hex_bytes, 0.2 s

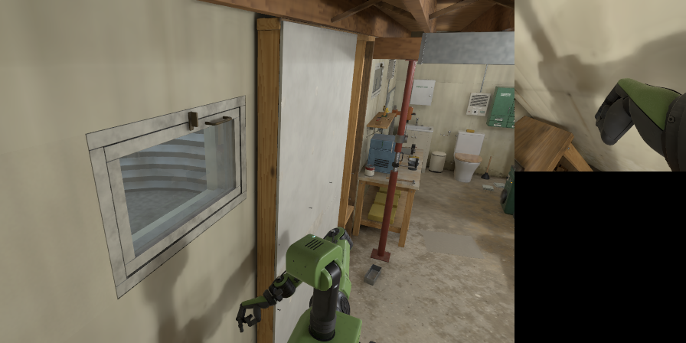R -52 978 907, -31 66 -68, -93 -7 36, 0, tips 22 44 81, 17 50 123, 6 43 74, -10 40 66. Camera 2239, 0 36 93, 100 0 0

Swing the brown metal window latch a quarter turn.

9858057AF7629BC6B1FFF800800800800800800800800800800800800
